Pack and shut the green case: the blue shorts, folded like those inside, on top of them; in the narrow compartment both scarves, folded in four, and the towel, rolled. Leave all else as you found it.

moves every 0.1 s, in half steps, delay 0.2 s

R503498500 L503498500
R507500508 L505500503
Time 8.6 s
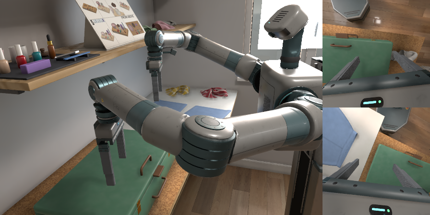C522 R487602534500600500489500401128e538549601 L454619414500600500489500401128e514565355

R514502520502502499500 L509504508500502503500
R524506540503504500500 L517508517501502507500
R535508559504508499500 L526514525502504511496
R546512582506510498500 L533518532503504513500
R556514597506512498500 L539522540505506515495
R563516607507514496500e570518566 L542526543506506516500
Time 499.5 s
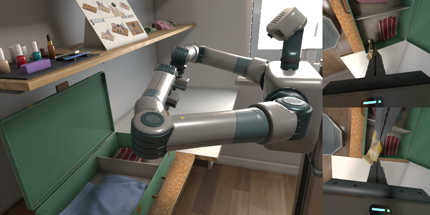C522 R496617526471595510410470530002e544565597 L488617504487586549410469530003e486575388

R467506507502502506500 L464506507501502504500
R452512512502502509500 L450510509501502507500
R439516515503502510500 L435514511503502510500
R431522517502502511500 L428520511503502513500
R428526520503502513500 L424524515503500513500
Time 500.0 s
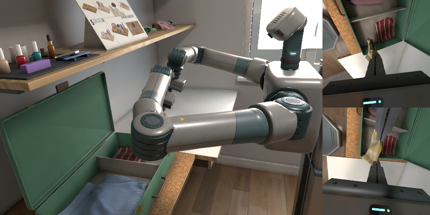C522 R490618527469594511411467530002e544566597 L482618505486586550411467531003e486577388

R426530524503502513500 L422530517503500513500
R426534527505500512500 L422534520503500513500
R427538528505500512500 L425540520503500513500
R428544527505500512500 L428546520503498513500e495530515
R433550526505500512500 L430550520503498510500
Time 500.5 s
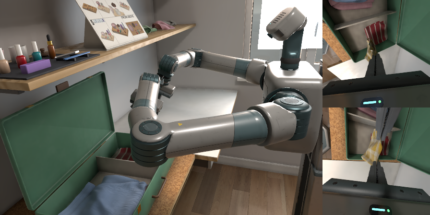C522 R475624531463592513413460530002e542571596 L467624508480583552414460531003e485582389

R441554524503500510500 L438554516502498509500
R449556523 L446556514
R460558518501500502500 L457560511500500503500
R468556515 L465558509499498498500
R478548511500502497500 L475550505
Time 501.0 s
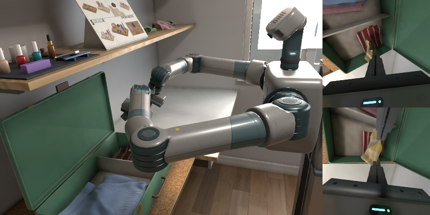C522 R462635535457589514416455529002e540578595 L454635512476581554416455530003e485588392

R487538509 L483538502499498498500
hold
R500510506500500500500
L500502497
hold
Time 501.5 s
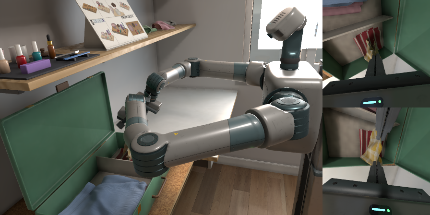C522 R458643536459590514415456530002e539583593 L450643513477581554415456530003e484594394

hold
hold
R505502503500502497500 L502504496497500500500
R507508502 L505510493497500497500
R513518500499502493500 L509518489495498494500
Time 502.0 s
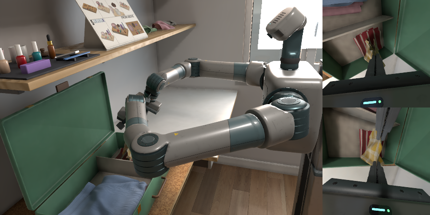C522 R458644536459590514415456530002e539584593 L450643514476581554415456530003e484594395

R517526498498500491500 L514526485494498490500
R525530495497500487500 L520530483492498488500
R530530492497500484500 L527532479493498485500
R541526489497502484500 L534528476493498485500
R548522485497502484500 L542524472491500484500
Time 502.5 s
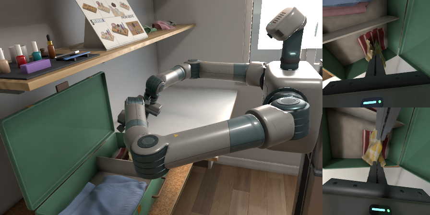C522 R460648535464592512413462530002e538586593 L452648512481584552413462531003e485596395

R554520483496502483500 L549522471491500484500e502500490
R555520484496502483500 L552522471491500484500
R555522484496502483500 L550524473491498484500
R554526486496500483500 L549526474491498484500
R552528487496500483500 L547528475491498484500
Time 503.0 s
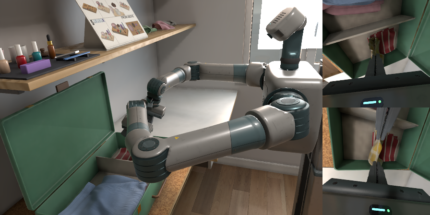C522 R469653531474596509409472532002e538588592 L461653508491587548409472532003e485597393

R549532487494500481500 L546530477491500484500
R546532489496502483500 L543534476491500484500
R546536489496502483500 L541536478491500484500
R543536489496502483500 L541538478491500484500
R543538489496500483500 L539538477491500484500
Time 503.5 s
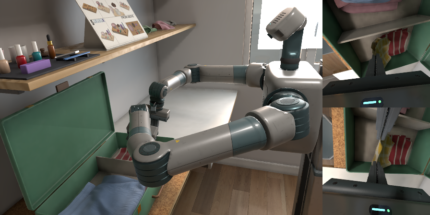C522 R477659527484599505407484533002e539592592 L469659505500589545407484533003e486599391

R540538492496500483500 L537540479491500484500
R538542492496500483500 L534542481491500484500
R534544494496500483500 L531544481491498484500
R533544495496500483500 L530546482491498484500
R533546495496500483500 L528548484493500485500e502520506
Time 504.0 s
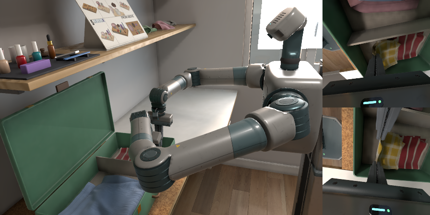C522 R485667524495600501406495533002e539597592 L477667502511590541406496534003e487603390

R532544494497500484500 L528546484491500487500
R530542495498500486500 L527542485492500488500
R529538497500500487500 L524538485492500488500
R523530499499502490500 L521530487
R518522500499502493500 L515522490495500494500
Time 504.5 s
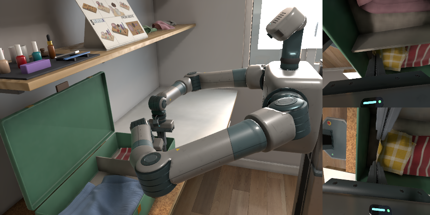C522 R490676522506600498406506533002e539604591 L482676500519590538406506533003e487608391

L509514492
R510506505500500497500
hold
L502502493
hold
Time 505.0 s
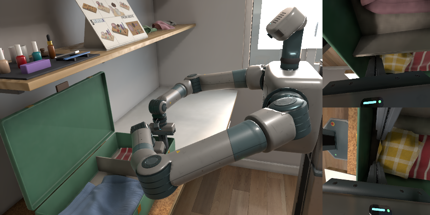C522 R492680522509600497406510533002e539607590 L484679499523590537406510533003e488610391

hold
R504498505502500499510 L502500493497500500510
R504498505502500499504 L502500493497500500504
R501496502500500500496
L503498500500500500497
R503496500500500500506 L506498500500500500511
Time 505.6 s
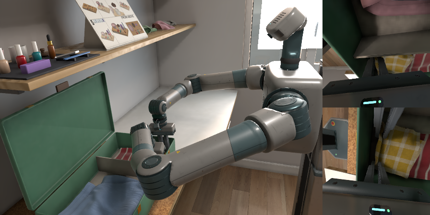C522 R493680522510599497406511533008e539607590 L484680498523590536406511533011e488610391

hold
R504496499502500499503
hold
hold
hold
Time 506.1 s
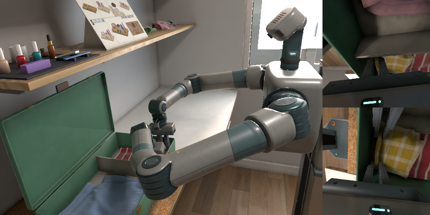C522 R493680522510599497406511533017e539607590 L484680498523590536406511533014e488610391

L503498500500498500503
hold
hold
R504498502
hold
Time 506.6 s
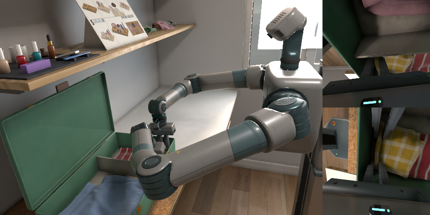C522 R493679522511599497406511533017e539606590 L484680498523590536406511533017e488610391

hold
hold
hold
R502486499498500501503 L501486502
R500470497498500501507 L501470504500502500506
R497446497 L500444506
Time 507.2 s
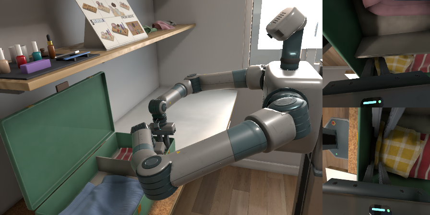C522 R493679522511599497406511533017e539606590 L484680498523590536406511532017e488610391

R496426498498500504506e494452505 L498424507501502502507
R493400501500500506500e494440505 L494398502502500506500
R492380507502500509506e497428508 L490380501502500509506
R495378512503500510500e499430511 L489378496503500510500
R497392515503498510503e502436511 L492392494501498510500e495440488
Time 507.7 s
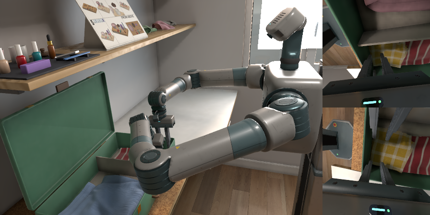C522 R492667522508600497406509533036e538600591 L483667499522590537406509533037e487605391

R503420519502488509500 L492416488495488507500
R507440520501478504500 L494436484488476505505
R515458524500470503500 L496456477483468502500
R521468527501468502505 L499464472480464501500
R525472529501466502500 L498468467479464500500
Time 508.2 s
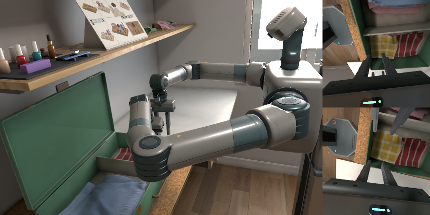C522 R491649525503600499404503526039e539588594 L481649497514592536404505526041e486593389

R529474531501466502500 L500470463479464500505
R533476535500466500500 L502474459479464500500
R537480537498466501505 L502476456479464500503
R541482539498466501500 L503478455479464500500
R543484537498466501503 L502480453479464500500
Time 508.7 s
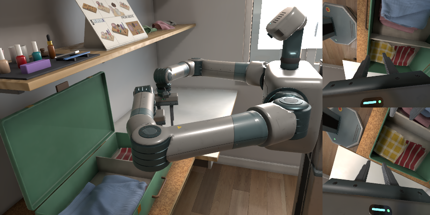C522 R496644531502600499400502504049e543585599 L481643490507597525400507500050e486585389

R544486539501468502500 L504482452477462501500
R544486539501468502500 L504486452477464501505e501466502
R544488539501466502500 L505486454477464501500
R544488539500466500504 L505488454479464500500
R543488537500466500500 L506488455482462500500
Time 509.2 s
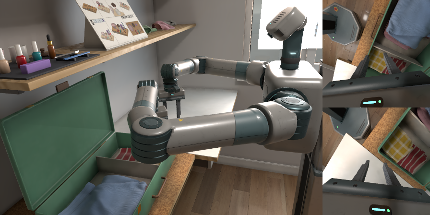C522 R504641539500600499402500481052e551584608 L481640480502599512403505475054e486579388

R540488534500466500500 L506490458483462502500
R539490533500462500500 L507490459487462500500
R539490533500460500500 L508490464492464499500
R539490533500458500500 L508492464497462500500
R539490533500458500500 L510492465500462500500
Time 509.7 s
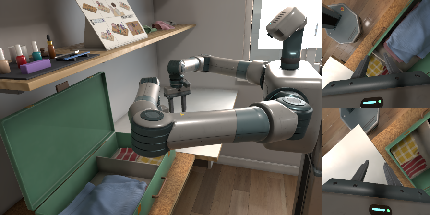C522 R512639546500600499409500458056e559584615 L482638472500600501413500450054e487574387

R539490533500458500500 L510492465500462500500
R539490533502458499500 L511492467500462500500
R540490531502458499500 L511492467500462500500
R540490531502458499500 L511494467500462500500
R540492531500458500500 L513494466500462500500
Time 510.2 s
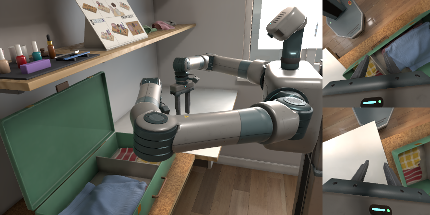C522 R519637553500600499425499433056e566584621 L484637465500600500429500430054e489573381

R540492531500458500500e543496526 L513494466500462500500e514494470
R543494532500458500500 L514496467500462500500e514494470
R542494530500458500500 L514496467499464498500e514494470
R540494529500462500500 L514496470499466498500
R535496525500466500500 L513496473500468500500
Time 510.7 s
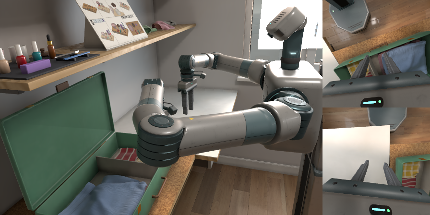C522 R526636559500600500448500415056e575583626 L486636459500600500450500414054e492572375

R528496521502472499500 L510498478500474500500
R521498516502478499500 L508498482500482500500
R513498510 L505498488500488500500
hold
hold
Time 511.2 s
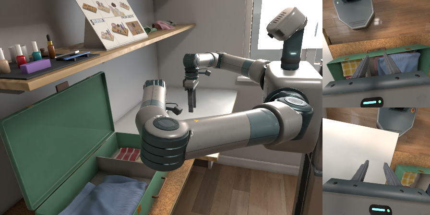C522 R532636564500600500467500406056e582584630 L487636454500600500466500406054e494572370

hold
hold
B500502500
B500510500
B500520499
L500500494 B500532499
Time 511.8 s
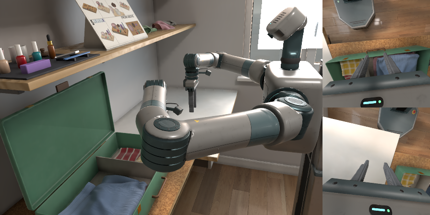C522 R532636564500600500468500405056e583584630 L488636453500600500468500405054e495572369

B500541499
B499550498
B499557498
B500563498
B500566498
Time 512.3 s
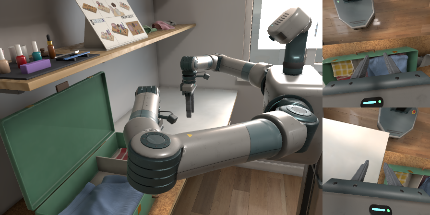C522 R526636545500600500468500405056e578584613 L481636435500600500468500405054e489572352

B500568497
B499569497
B499568497
B499564498
L503498500 B500559498
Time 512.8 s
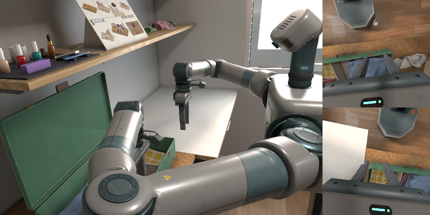C522 R516636512501600500467500406056e568584580 L469636402500600500467500406054e476572321

B500552498
B500545498
B500536499
B500526500
B500514500
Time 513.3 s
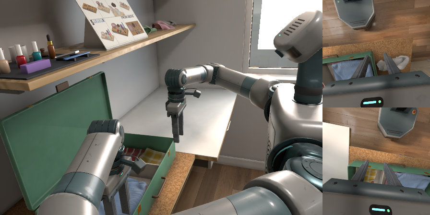C522 R507636485501600500466500406056e560584552 L459636376500600500466501406054e466572293

hold
hold
hold
hold
hold
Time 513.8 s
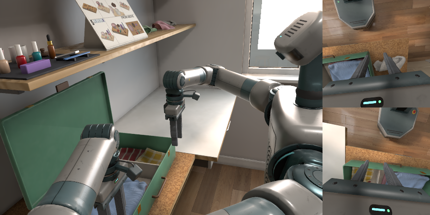C522 R505636481500600500466500406056e558584545 L458636372500600500466500406054e463572287

hold
hold
hold
L493504498
L482510494500500503500
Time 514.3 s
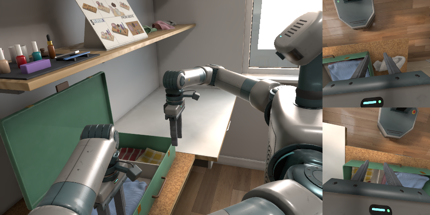C522 R505636480500600500466500406056e557584545 L458636371500600500466500406054e463572286

L464520492501500504500
L450528490502500506500
L436534489504500507500
L426540487502500509500
L419544485502500509500
